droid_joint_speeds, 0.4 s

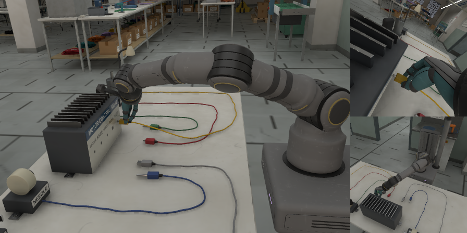R joints 151 -61 118 75 17 48 89, 603 -169 61, 31 -4 -95, -14 -99 0, 9, tips 10 27 104, 18 51 106, 3 47 103. Torso joints 526. Base. Camera 296 739 477, 15 -90 -40, -99 -14 -4

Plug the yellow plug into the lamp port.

[-0.12, 0.09, -0.04, 0.23, -0.01, -0.10, -0.03, 1.00, 0.000, 0.000, 0.000, 0.000, 0.000, 0.000, 0.002, 0.001, 0.003, 0.000, 0.000, 0.000, 0.000]
